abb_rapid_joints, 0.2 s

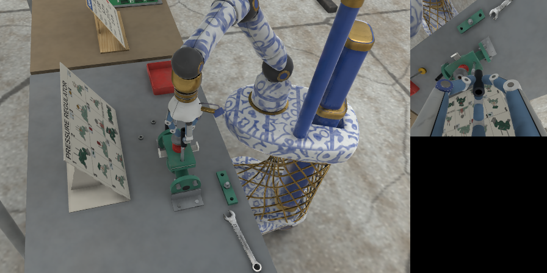R joints -25 31 51 74 -24 86 19, 327 416 273, 0 0 -100, 58 81 0, 15, tips 0 -15 146, 13 8 146, -14 8 147. Torso joints 527. Base. Camera 221 1095 1063, 4 -65 -76, -99 -14 7
MoveAbsJ [-24.9,30.8,51.4,74.2,-23.7,85.5,19.3], vmax, fine, tool0;
g_MoveTo 14.8;
Set_thumb [0.0,-14.8,146.4];
Set_index [13.3,7.9,146.5];
Set_middle [-13.9,7.9,146.6];
Set_torso [527.1];
Set_base [0.0,0.0,0.0];

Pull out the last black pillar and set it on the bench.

MoveAbsJ [-32.5,35.7,49.4,69.9,-26.5,85.3,23.7], vmax, fine, tool0;
g_MoveTo 0.0;
Set_thumb [0.0,-9.1,143.7];
Set_index [6.0,3.4,142.8];
Set_middle [-6.3,3.4,142.7];
Set_base [0.1,0.0,0.0];
